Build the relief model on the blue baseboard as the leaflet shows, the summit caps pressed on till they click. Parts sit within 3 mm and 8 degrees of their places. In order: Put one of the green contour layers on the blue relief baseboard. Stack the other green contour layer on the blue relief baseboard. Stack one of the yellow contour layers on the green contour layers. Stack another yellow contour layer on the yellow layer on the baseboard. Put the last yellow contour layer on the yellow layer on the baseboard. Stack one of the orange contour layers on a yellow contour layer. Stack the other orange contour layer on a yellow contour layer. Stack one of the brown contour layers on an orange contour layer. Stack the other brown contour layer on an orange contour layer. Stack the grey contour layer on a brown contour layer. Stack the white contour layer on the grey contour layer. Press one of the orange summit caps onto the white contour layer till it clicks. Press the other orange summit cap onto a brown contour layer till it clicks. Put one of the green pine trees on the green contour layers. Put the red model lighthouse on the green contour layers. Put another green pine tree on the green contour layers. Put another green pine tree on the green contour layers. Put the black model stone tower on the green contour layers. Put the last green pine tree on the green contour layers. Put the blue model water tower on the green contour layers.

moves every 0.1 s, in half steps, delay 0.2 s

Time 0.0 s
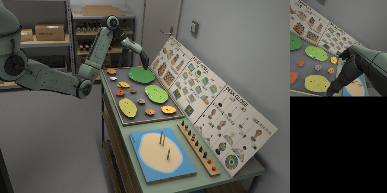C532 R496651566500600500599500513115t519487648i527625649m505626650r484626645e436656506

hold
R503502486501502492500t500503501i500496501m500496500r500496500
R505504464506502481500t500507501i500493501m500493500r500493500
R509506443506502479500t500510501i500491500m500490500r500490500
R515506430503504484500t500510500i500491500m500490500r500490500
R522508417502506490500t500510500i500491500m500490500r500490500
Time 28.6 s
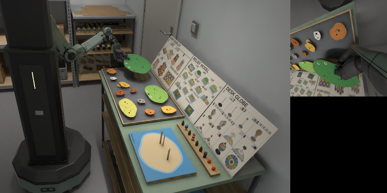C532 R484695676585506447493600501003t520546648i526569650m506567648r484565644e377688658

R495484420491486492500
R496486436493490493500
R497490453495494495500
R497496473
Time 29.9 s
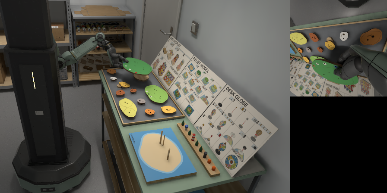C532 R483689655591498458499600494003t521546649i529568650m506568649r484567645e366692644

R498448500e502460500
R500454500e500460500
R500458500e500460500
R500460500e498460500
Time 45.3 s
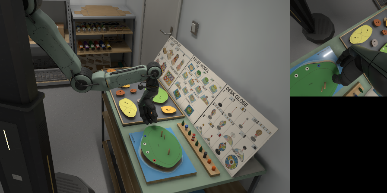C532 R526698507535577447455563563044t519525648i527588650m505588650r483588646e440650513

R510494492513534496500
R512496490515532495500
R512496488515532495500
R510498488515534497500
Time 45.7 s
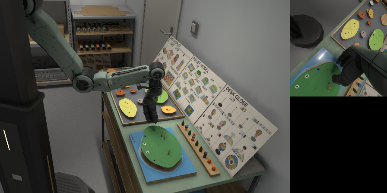C532 R527696505523582448476557579044t519525648i527588650m505588650r483588646e443649510

R510498490513534494500
R510498490513532494500
R508500489515532497500
R510502490515534495500
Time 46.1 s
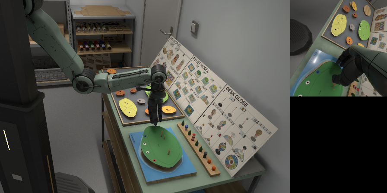C532 R529696503513587453500548588044t519525648i527588650m505588650r483588646e443648506

R510504488513534494500
R508504487513532496500
R508502487515532495500
R510502490515532495500
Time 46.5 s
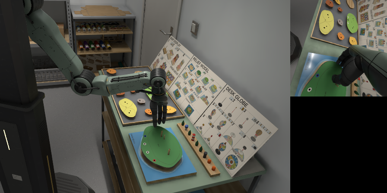C532 R531696501504592460525537589044t519525648i527588650m505588650r483588646e443649503

R508504487513534496500
R508504487513534494500
R508504487513532494500
R508502487513532494500
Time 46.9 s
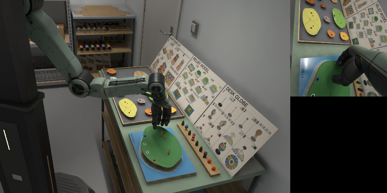C532 R533697498498596471549527583044t519525648i527588650m505588650r483588646e440650500

R508502489515534495500
R508504489515534495500
R507504487513532496500
R507504487513532496500
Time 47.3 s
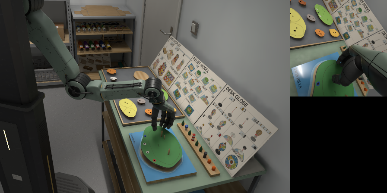C532 R535698496495598483570516570044t519525648i527588650m505588650r483588646e437651498

R508504487513534494500
R508504489513534494500
R506504489513532494500
R507506487513530496500
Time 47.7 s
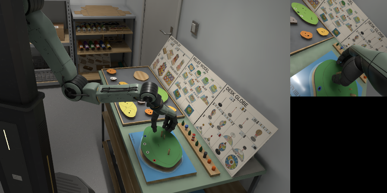C532 R537699494495600495586507550044t519525648i527588650m505588650r483588646e433653497

R507510487511526496500
R505516493507516497500
R500522498
R500520500
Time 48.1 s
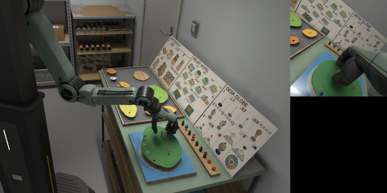C532 R539701492498600505595500531044t519525648i527588650m505588650r483588646e430655497

R500518502
R500516502
R498520500
R498526500i500502500
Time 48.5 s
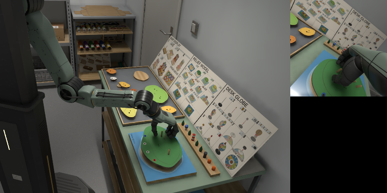C532 R539704492499600505595500530044t519524648i527586650m505588650r483588646e430655497

R498530502
R496536501
R496542501
R496548499t500505500i500500501m500499500
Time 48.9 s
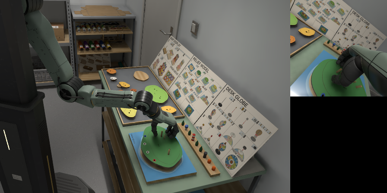C532 R539704492499600506595499530045t520523648i528586649m505588650r483588646e431654497

R494554499t500510499i499497500m500498499
R494558501t500515498i499495500m500496499
R494562501
R506518501t499494501i500505501m500502501
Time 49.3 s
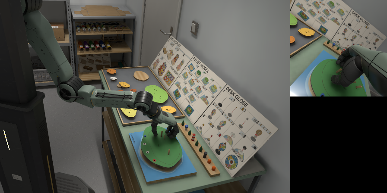C532 R539707491499600506595499531040t520526648i528584649m505586649r483588646e430655497

hold
hold
R498498502
hold
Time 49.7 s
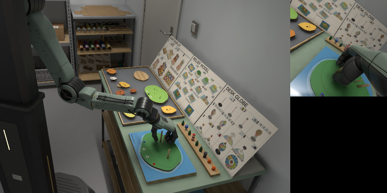C532 R539712492498600505595500531042t519526648i527587650m505587650r483588646e430655497

hold
R502500500
R500500500
hold
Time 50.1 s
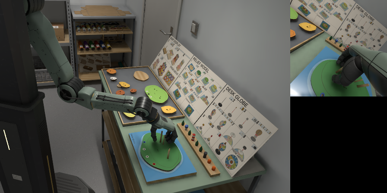C532 R539713492498600505595500531044t519525648i527588650m505587650r483588646e430655497

hold
R502506500
R502508500
R500508500
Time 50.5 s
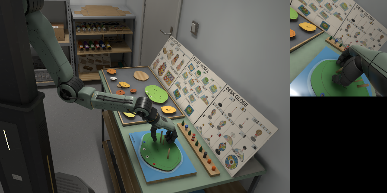C532 R539713492498600505595500531044t519525648i527588650m505587650r483588646e430655497

R498508500
R498508500
R498510502
hold
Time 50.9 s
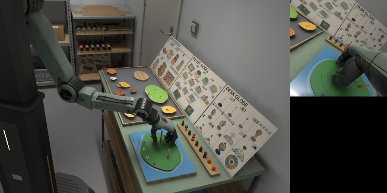C532 R540714492499600505595500531044t519525648i527588650m505587649r483588646e430655497

Rm499501501
Rm499502501
hold
Rm500502501
Rt501500501
R498506502t501498501i500502500m500504501r500502500
R498494512t502494500i500506500m500509501r500505500
R499482528t502488500i500509500m500514501r500508500
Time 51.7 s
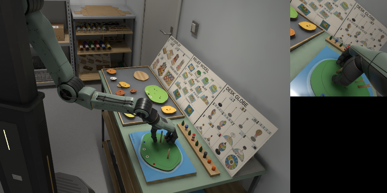C532 R540714492499600505595500531044t519525649i527588650m505587649r483589646e430655497

R499480551500498500500t500488500i500510500m500512500r500510500
R497488571500496500500t499490500i500510500m500509500r500511500
R498494585500496500500t499491500i500510500m500507500r500511500
R500496596500496500500t500490500i500511500m500508500r500511500
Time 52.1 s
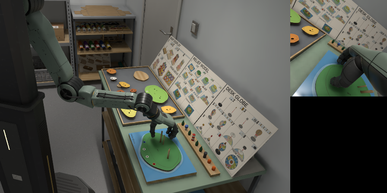C532 R539711503498600505595500532071t520511649i527600650m505603650r483601646e428656501

R499496602502496500500t500489500i500511500m500509500r500511500
R499496604502494500500t500489500i500510500m500510500r500510500
R499494604502494500500t500489500i500510500m500511500r500510500
R499494602502496500500t500490499m500511500r501510500
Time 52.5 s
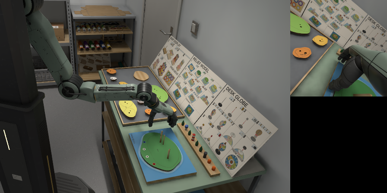C532 R539710525498600505594500535098t519498649i527615650m505614650r483615646e428657508

R499494602502494500500t500493498i500505499m500508499r501508499
R497496601i500504499
R497496601500496500500t500499500r500502500
R499494604500494498500
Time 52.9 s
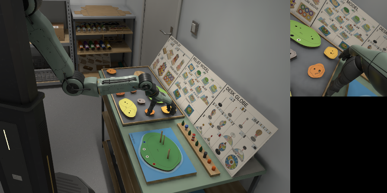C532 R538709548497600505592501539115t519487647i527624649m505625650r484626645e429656515

R499494604502494498500
R497496601502494500500
R499494602502494500500
R499494602
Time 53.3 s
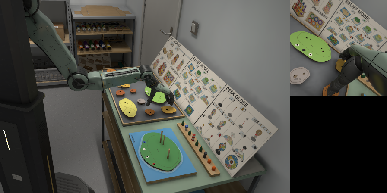C532 R538708571497600505590501543115t519487647i527625649m505626650r484627646e433653524

R499494602502496498500
R498494597502494498500
R498494587
R498496577500496500500
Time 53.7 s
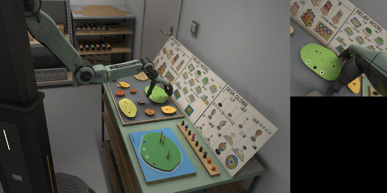C532 R538707594497600506589500546115t519487647i527625649m505626650r484627646e438648534

R498498563
R499496547
R500496524502498498500
hold
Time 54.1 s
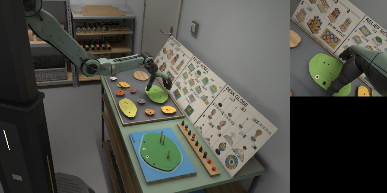C532 R537706608496600505588501548115t519487647i527625649m505626650r484627646e442643542

hold
R500500500
hold
Rt500496499i500506498m500502500
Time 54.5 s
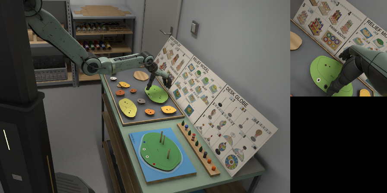C532 R537706609497600506588500548115t519487647i527625649m505626650r484627646e442643542

Rt500486493i500514493m500511494r500506497
Rt500477487i500524483m500520487r500510493
Rt499476483i500524480m500522483r500521485
Rt498484486i500515485m500518484r500521483
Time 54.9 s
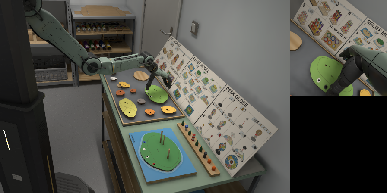C532 R537706609497600506588500548115t520473641i527639643m505637643r484632642e442643542

Rt500493492i500508491r500513488
Rt501497495m501505495r500507493
Rr500505495
hold
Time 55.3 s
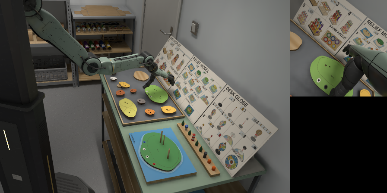C532 R537706609497600506588500548115t519457627i527655626m505655627r484652626e442643542

Rt500502501i500498502m500499502r500499502
R500504500t500506504i500494505m500495505r500494507
R500508500t500508508i500491508m500492508r500490509
R500510500t500510509i500490509m500490509r500489509
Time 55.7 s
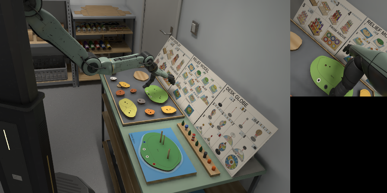C532 R537707609497600506588500548115t519459628i527653628m506654629r484653626e442643542

R500510500t500510508i500493507m500495504r500496503
R500510500t500505503i500498500m500498500r500497503
R500510500t500495497i500499500m500498501r500499501
R500510500t500497499i500497503m500496504r500497502
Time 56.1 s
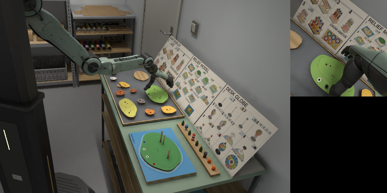C532 R537709609497600506588500548115t519470637i527643637m506645636r484644634e442642542

R500510500t500500501i500498503
R500516500t500503502i500497502
R498522500t500503501m500499501
R498524500t500503501m500499500
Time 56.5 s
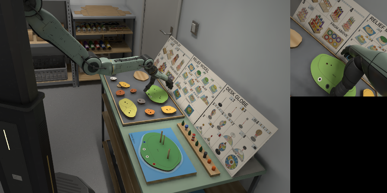C532 R537712609496600506588500548115t519469637i527641639m506642640r484642635e443642542

R498526500t500509504i500493503m500496501
R496526497t500501500i500501500m499500500
R491524494t500503501i500501500m500499500
R483516491t500497499i500504499m500502500
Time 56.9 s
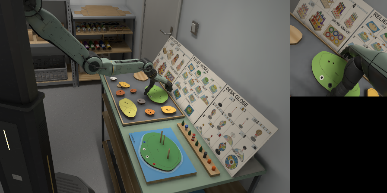C532 R537718609497600506587500548115t519475640i527637641m505639641r484642635e443641543

R481508490t500498499
R487506493
Ri500499500
Rm500499500
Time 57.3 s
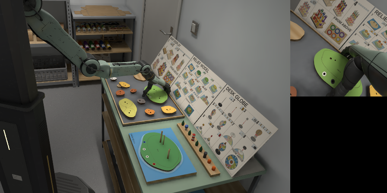C532 R534720607497600506588500548115t519473638i527641639m505642640r484641635e440644541

hold
hold
hold
R498498500
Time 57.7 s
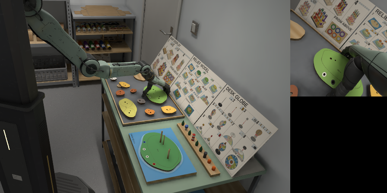C532 R534720607497600506588500548115t520473638i527640639m505641640r484641635e440644541

R498496502
hold
hold
hold
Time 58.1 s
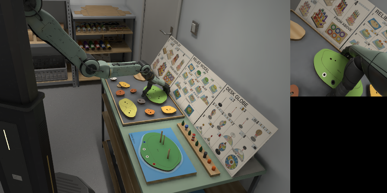C532 R534719607497600506588500548115t520473638i527640639m505641640r484641635e440644541

Rt500503503i500497503m500496503r500497502
Rt500504504i500495504m500495504r500496503
Rt500504503i500494504m500499500r500496503
Rt500503501i500493504m500502498r500496503
Rt500502501i500498501r500496503
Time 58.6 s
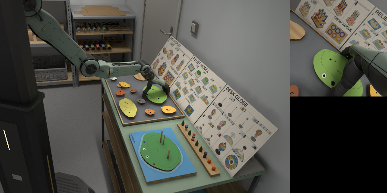C532 R534719607497600506588500548115t519476642i527636643m505638643r484638638e440644541

Rr500496503
Rt500502501r500495503
Rt500504502r500495503
Rt500502501r500495503
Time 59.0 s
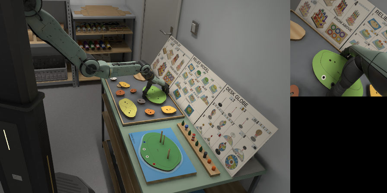C532 R534719607497600506588500548115t519478643i527634644m505640641r484632642e440644541

Rt500504501i500496502m500498501r499500500
Rt500511503i500492503m500496501r500501499
Rt500516504i500490503m500495501
R500492498r500499500
R501474496i499490503m500497501r500495501
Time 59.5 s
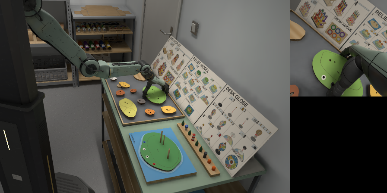C532 R534719607497600506587500548115t519481643i528633645m505637642r484632643e440644541

R501462484i499489504
R501460462
R501466439t500514504r501497501
R505472420
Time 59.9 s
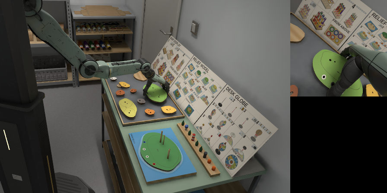C532 R534714605497600506588500548115t520481644i527633645m505635642r484630643e437647538

R505478407
R506480401500502502500
R505480397
R505478397
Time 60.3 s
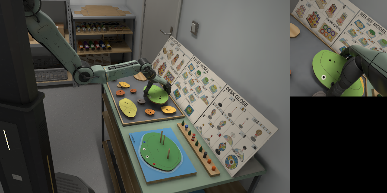C532 R535708586497600507588499548115t519481644i528633645m505635642r484630643e433652528

R507478400
R507478398
R507478398
R505478397
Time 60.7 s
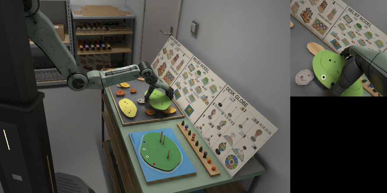C532 R536703564497600507588499548115t520481644i528633645m505635642r484631643e431655519

R505478399i499490503m500499500r500496501
R507478400
R507478398
R507476398
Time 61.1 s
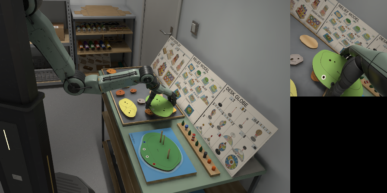C532 R537698541497600507588500548115t520481644i527633645m505635642r484630643e431655511

R505480399498502502500
R505486399
R505490397
R507496398t499515503i499491503r501496501
